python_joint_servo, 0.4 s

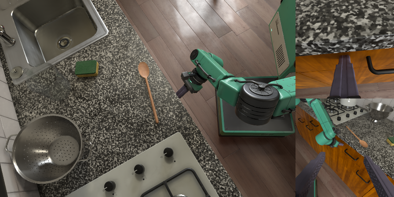R joints 57 64 -9 89 -57 97 -40, 405 -211 417, 27 84 -47, 96 -29 3, 80. L joints 115 26 -129 106 -122 75 118, 514 155 83, 64 37 -67, 50 -86 0, 0. Torso joints 612. Camera 484 467 970, 15 -33 -93, -99 -4 -15
right.servo_j([0.994, 1.117, -0.162, 1.557, -0.999, 1.698, -0.706])
right.gripper.move(0.080)
left.servo_j([2.008, 0.446, -2.245, 1.844, -2.133, 1.310, 2.064])
left.gripper.move(0.000)
torso.move(0.612)

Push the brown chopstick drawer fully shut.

right.servo_j([0.991, 1.118, -0.159, 1.558, -0.997, 1.698, -0.706])
left.servo_j([2.021, 0.423, -2.223, 1.898, -2.118, 1.368, 2.106])
left.gripper.move(0.040)
